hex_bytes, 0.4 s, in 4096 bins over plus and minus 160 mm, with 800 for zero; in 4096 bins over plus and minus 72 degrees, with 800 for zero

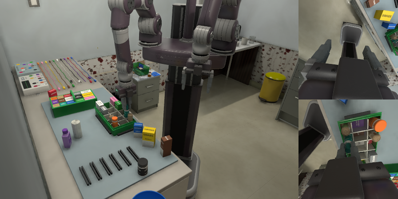R -106 596 944, 0 100 0, -83 0 -55, 17. L 208 419 824, 0 100 0, -96 0 28, 94. Base. Camera 718, 1 50 86, 100 -2 0

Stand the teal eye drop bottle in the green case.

8048079F0800800800D53800800800800800800000800800800
